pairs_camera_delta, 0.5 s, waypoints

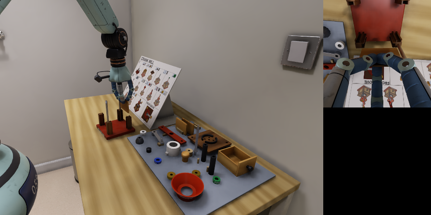R -164 -32 827, 4 90 44, -8 -43 90, 1, tips 0 -7 146, 6 2 146, -11 6 147. Base. Camera 428, 3 -92 -39

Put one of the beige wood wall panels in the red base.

position x=-1 y=+8 z=+0 grip=+5 thumb thumb_x=+0 thumb_y=+14 thumb_z=-8 index index_x=-19 index_y=-10 index_z=-13 middle middle_x=+21 middle_y=-12 middle_z=-14 | base forward=+0 left=+0 turn_left=+0.0
